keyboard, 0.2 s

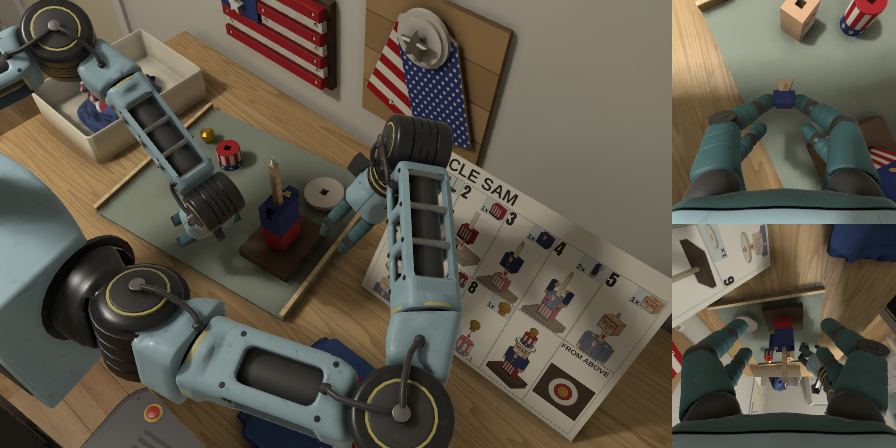R 27 696 539, -28 93 25, -66 0 -75, 76, tips 19 -46 131, 19 46 131, -19 46 131, -19 -47 131. L -242 847 650, -29 83 47, 85 0 52, 17, tips 19 16 132, 19 -17 132, -19 -28 131, -19 28 131. Base. Camera 935, 0 80 61, 100 1 0

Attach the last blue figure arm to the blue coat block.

L> d22 r16 s14 e16 x15
